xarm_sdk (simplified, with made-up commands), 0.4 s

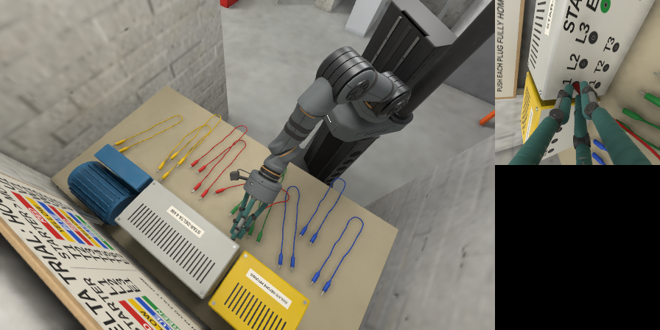R 571 401 128, 61 57 -55, 38 -82 -42, 16. Base. Camera 586 518 831, -13 -43 -90, -97 25 3
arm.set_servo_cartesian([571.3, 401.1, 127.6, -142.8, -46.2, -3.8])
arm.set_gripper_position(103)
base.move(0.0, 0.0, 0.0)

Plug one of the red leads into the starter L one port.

arm.set_servo_cartesian([569.3, 399.7, 128.8, -142.1, -47.2, -4.1])
arm.set_gripper_position(0)
base.move(0.4, 0.3, 0.0)
